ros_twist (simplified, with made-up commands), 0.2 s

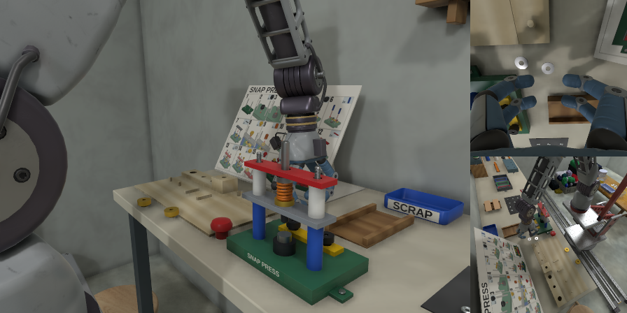R 809 112 857, 0 -10 -99, 100 -1 0, 39, tips 19 -28 131, 18 28 131, -18 27 130, -18 -28 130. Camera 325 -316 1104, 57 79 -22, 81 -59 -2

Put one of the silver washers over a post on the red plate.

twist: {linear: {x: 0.001, y: 0.000, z: -0.031}, angular: {x: 0.00, y: 0.00, z: 0.00}}
gripper: {position: 0.035}
thumb: {thumb_x: 0.000, thumb_y: 0.013, thumb_z: 0.000}
index: {index_x: 0.000, index_y: -0.012, index_z: 0.001}
middle: {middle_x: 0.000, middle_y: -0.014, middle_z: -0.002}
ring: {ring_x: 0.000, ring_y: 0.018, ring_z: 0.000}
